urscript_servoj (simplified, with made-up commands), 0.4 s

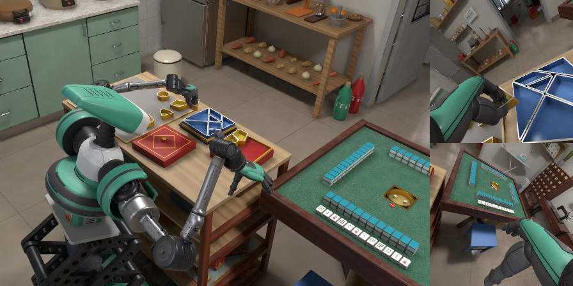R joints 128 95 -59 112 -93 108 -148, 394 -458 260, 1 1 -100, 94 -33 1, 96, tips 15 -12 123, 21 106 124, 4 106 125, -13 107 122, -28 104 102. L joints 107 56 -75 101 49 -85 65, 658 283 111, 18 8 -98, -90 -39 -19, 0, tips 15 -40 124, 23 -54 125, 7 -52 125, -10 -42 56, -22 -42 51. Torso joints 128. Base. Camera -345 -1223 1194, 49 64 -58, 82 -57 6
right: servoj([2.2340, 1.6541, -1.0371, 1.9614, -1.6316, 1.8785, -2.5889])
right: rq_move(0)
right: set_thumb([0.015, -0.012, 0.123])
right: set_index([0.021, 0.106, 0.124])
right: set_middle([0.004, 0.106, 0.125])
right: set_ring([-0.013, 0.107, 0.122])
right: set_little([-0.028, 0.104, 0.102])
left: servoj([1.8656, 0.9706, -1.3115, 1.7592, 0.8510, -1.4839, 1.1308])
left: rq_move(255)
left: set_thumb([0.015, -0.040, 0.124])
left: set_index([0.023, -0.054, 0.125])
left: set_middle([0.007, -0.052, 0.125])
left: set_ring([-0.010, -0.042, 0.056])
left: set_little([-0.022, -0.042, 0.051])
set_torso([0.128])
set_base([0.000, 0.000, 0.0000])

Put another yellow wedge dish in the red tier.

right: servoj([2.2323, 1.6571, -1.0393, 1.9637, -1.6308, 1.8756, -2.5882])
left: servoj([1.8732, 0.7474, -1.3134, 1.6992, 0.8352, -1.5051, 1.1466])
left: set_thumb([0.016, -0.053, 0.119])
left: set_index([0.022, -0.048, 0.123])
left: set_middle([0.006, -0.044, 0.121])
left: set_ring([-0.010, -0.042, 0.057])
set_base([0.000, 0.000, -0.0001])
